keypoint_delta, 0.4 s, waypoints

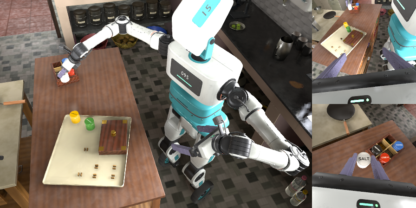R -512 1006 1155, -58 79 21, 34 0 94, 49. L 150 827 585, -49 65 58, 77 0 64, 128. Base. Camera 1164, 2 74 68, 100 -3 0

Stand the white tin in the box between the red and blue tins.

R460511638506500556538500528 L500500500 B500500500
